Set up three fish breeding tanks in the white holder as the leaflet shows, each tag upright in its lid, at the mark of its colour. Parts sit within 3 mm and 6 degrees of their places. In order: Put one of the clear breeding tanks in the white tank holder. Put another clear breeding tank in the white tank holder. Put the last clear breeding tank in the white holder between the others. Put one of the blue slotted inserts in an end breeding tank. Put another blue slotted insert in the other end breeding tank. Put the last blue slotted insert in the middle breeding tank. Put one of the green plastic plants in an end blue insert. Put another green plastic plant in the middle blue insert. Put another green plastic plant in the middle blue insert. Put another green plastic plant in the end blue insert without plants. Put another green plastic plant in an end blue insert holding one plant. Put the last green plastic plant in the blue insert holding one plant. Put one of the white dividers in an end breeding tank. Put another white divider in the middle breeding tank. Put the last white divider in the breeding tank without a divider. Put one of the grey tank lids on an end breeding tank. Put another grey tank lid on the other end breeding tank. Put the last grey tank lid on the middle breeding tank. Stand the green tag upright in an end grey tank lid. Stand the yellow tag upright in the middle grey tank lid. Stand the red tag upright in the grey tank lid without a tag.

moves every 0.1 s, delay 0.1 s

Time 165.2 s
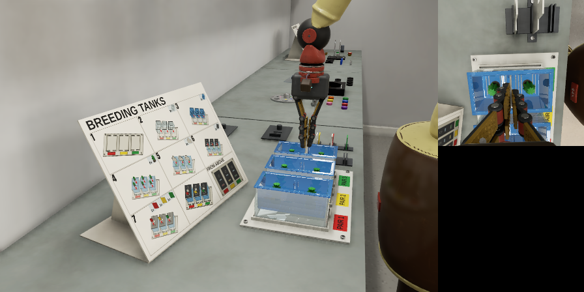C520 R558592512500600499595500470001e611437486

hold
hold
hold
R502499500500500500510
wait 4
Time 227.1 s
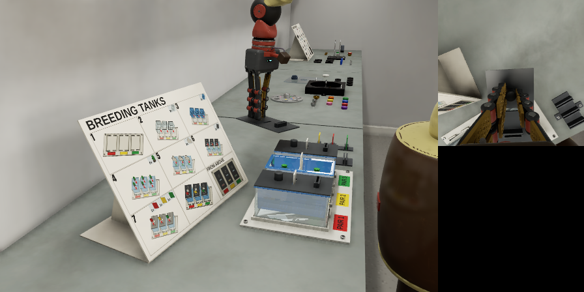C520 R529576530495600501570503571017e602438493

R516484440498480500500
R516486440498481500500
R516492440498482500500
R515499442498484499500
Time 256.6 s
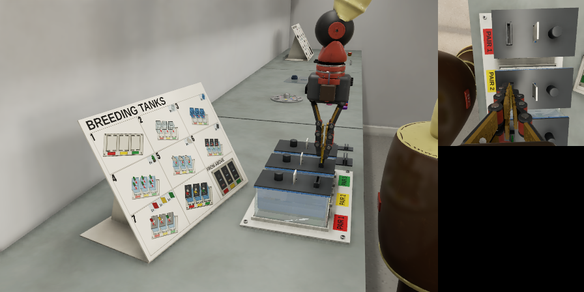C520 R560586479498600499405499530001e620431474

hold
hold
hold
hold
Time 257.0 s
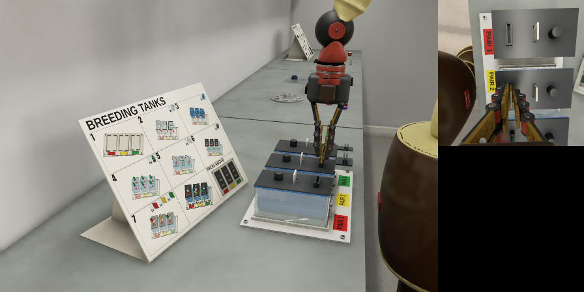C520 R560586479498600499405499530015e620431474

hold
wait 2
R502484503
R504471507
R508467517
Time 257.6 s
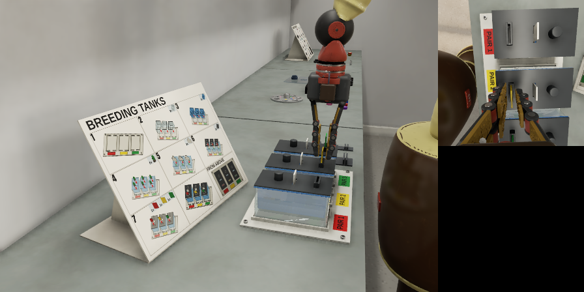C520 R560582480498600499405498530016e626429473

R513472529
R517481543
R521491553500501499500
R523500557
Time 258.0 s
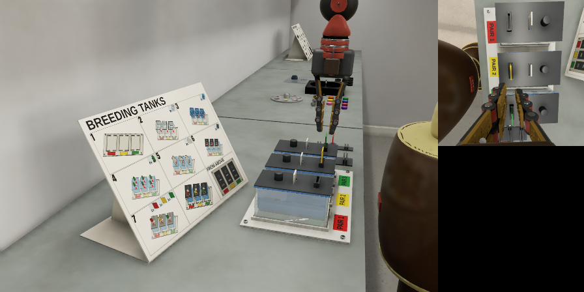C520 R566573494497600498405498530016e635427474

R523505558
R524509557
R524510557502500498500
R524511557
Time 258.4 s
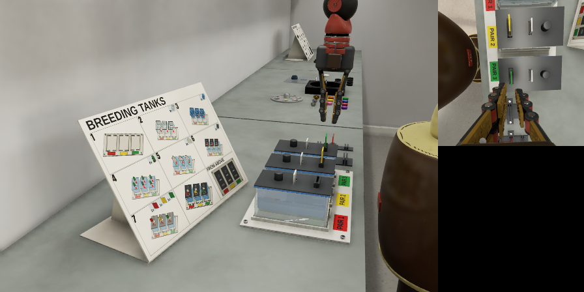C520 R573575516498600497405499531016e632428479

R524512557
R524512557
R524512557
R523515556
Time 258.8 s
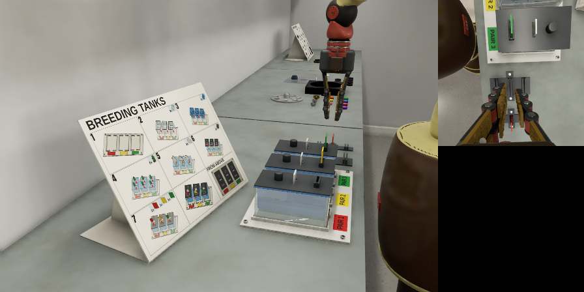C520 R583581544499600498405499531016e625432495

R522519554
R520523548
R518526539
R512525525
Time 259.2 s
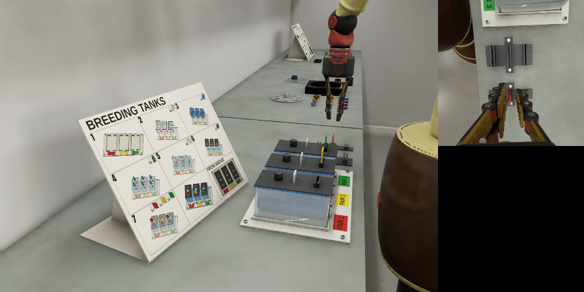C520 R591590567499600498405500531016e621439513

R507522513
R503512504
hold
R501499498
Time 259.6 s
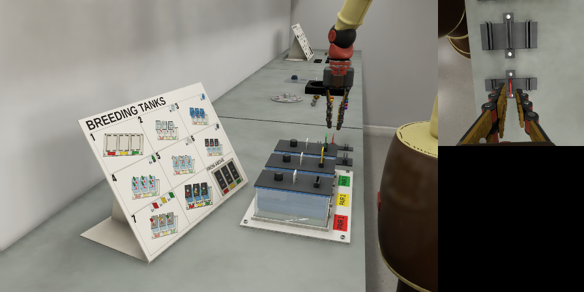C520 R593598572500600499405500531016e620443519

hold
hold
hold
R500498499
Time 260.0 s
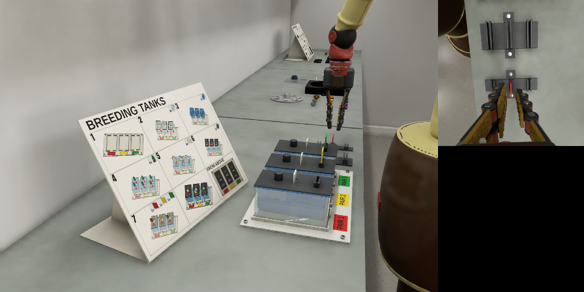C520 R594598572500600499405500531016e620443519

R500498498
hold
R500499498
hold
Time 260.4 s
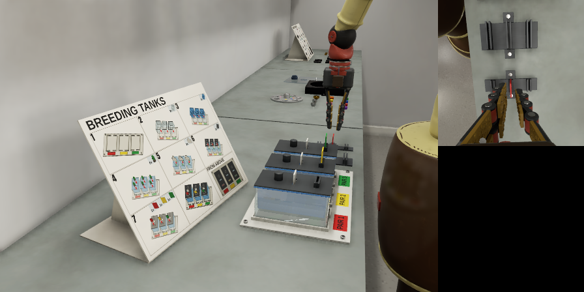C520 R593598572500600499405500531016e620443519

hold
R501504499
R501511498501500500500
R501516498
R500517499501500501500
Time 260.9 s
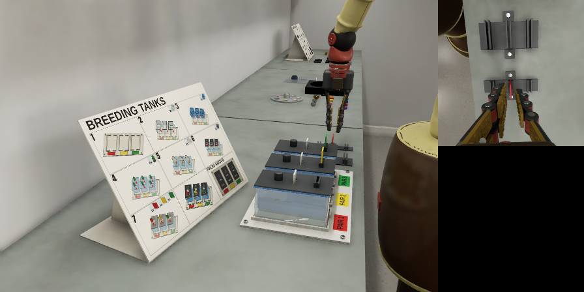C520 R593602572500600500405500531016e618446521

R501515499
R501511498
R501505499
R500500499
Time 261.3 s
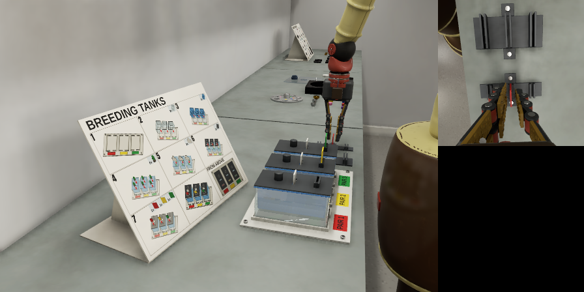C520 R593608572499600500405499531016e617449524

hold
hold
R501498499500500500484
hold
hold
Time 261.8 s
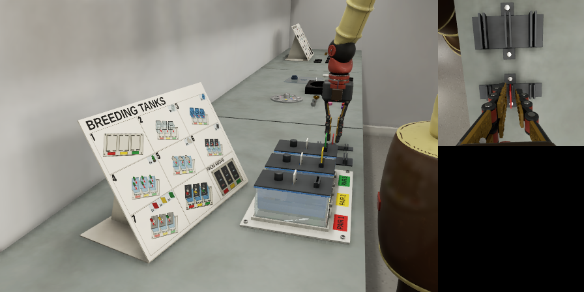C520 R593608572499600500405499531016e617449524

hold
hold
hold
hold
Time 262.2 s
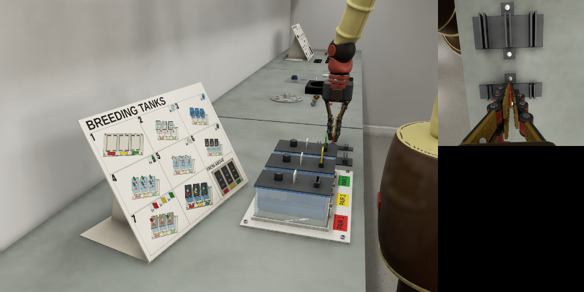C520 R593608572499600500405499531002e617449524

hold
hold
hold
hold
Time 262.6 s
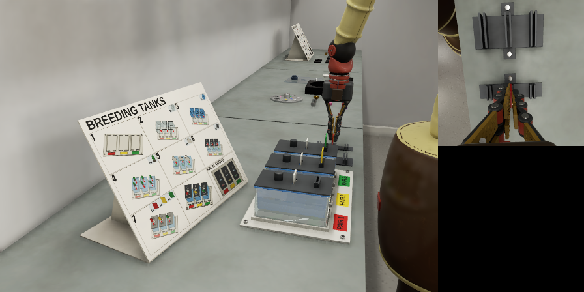C520 R593608572499600500405499531001e617449524

hold
R500484499
R499469497
R497456490
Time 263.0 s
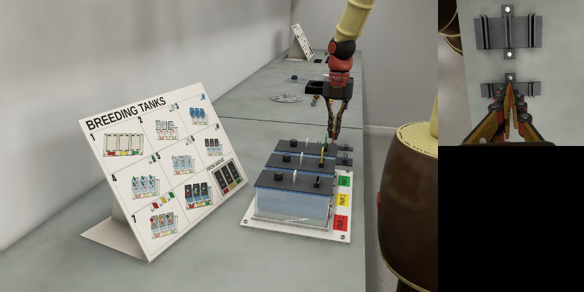C520 R593602572499600501405499531001e619445520

R495451481499500500500
R490452471498500501500
R486458461497500501500
R483467452
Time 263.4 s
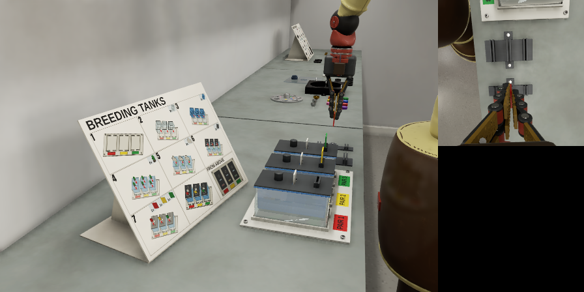C520 R589583560498600500405498531001e624434502

R481475447497500500500
R480482444497500501500
R479486443496500501500
R480489443496500501500
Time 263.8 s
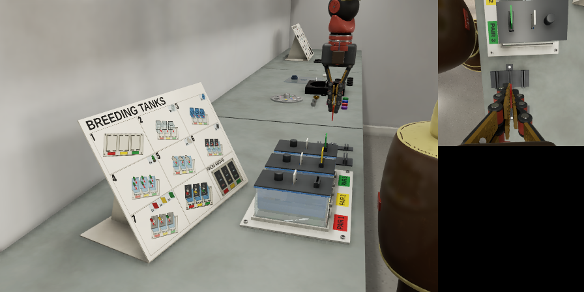C520 R581575537498600498405499531001e629429486

R480490443496500501500
R479490443496500502500
R479490443
R480490443496500501500
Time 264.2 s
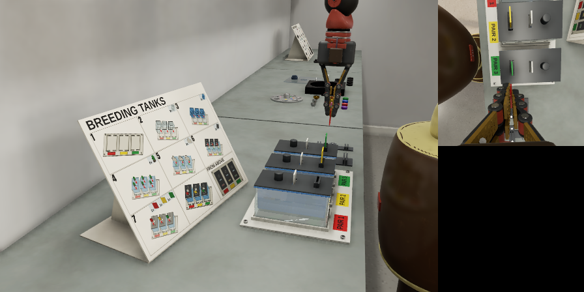C520 R572571512497600495405499531001e635427476

R480490443496500501500
R480491443496500502500
R480491443496500502500
R480492443
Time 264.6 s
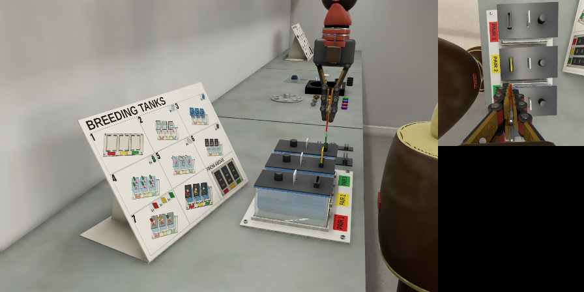C520 R564567487496600492405499531001e639426472

R480494443496500501500
R480500444496500501500
R481507447496500501500
R485518456
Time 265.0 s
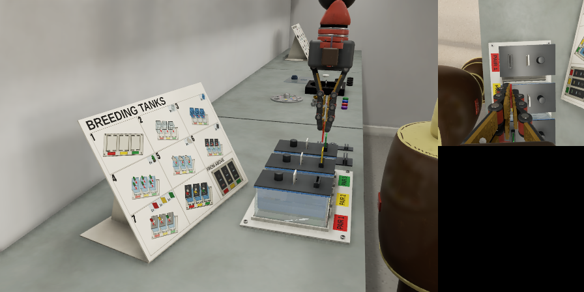C520 R555568463496599490405499531001e633426471

R489525467497500501500
R494526481
R498522492
R501514498
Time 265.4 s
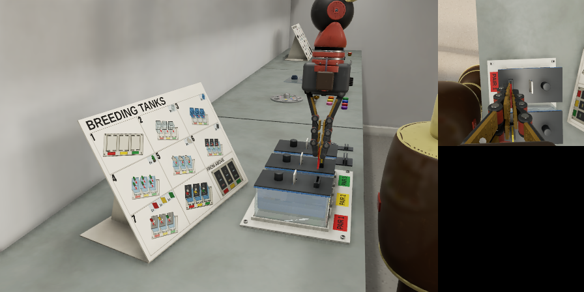C520 R551578453495599488405499531001e621429469

R503508500
R502503501
R501502501
hold
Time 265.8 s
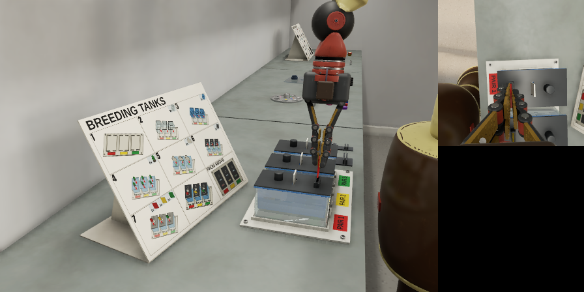C520 R552581453495599487405499531001e619430469

R501500500
hold
hold
hold
hold
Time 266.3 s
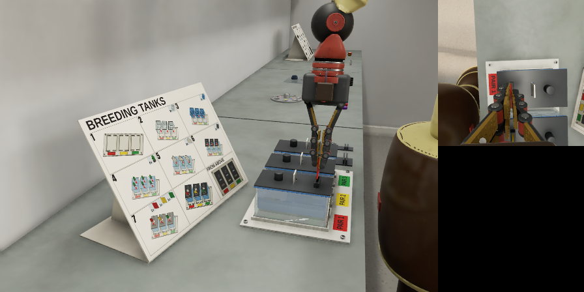C520 R552582453495599487405499531001e619431469

R502498502
hold
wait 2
R502499501
hold
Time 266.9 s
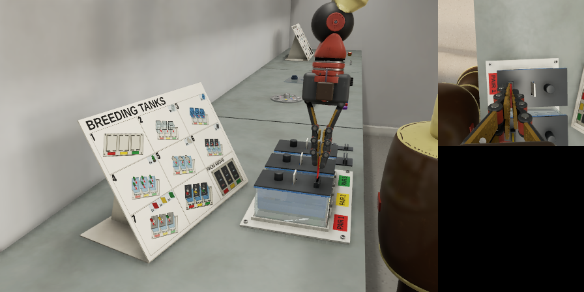C520 R552582453495599487405499531001e619430469

R502500501
R501501500
R501503500
R501503501
R501502501
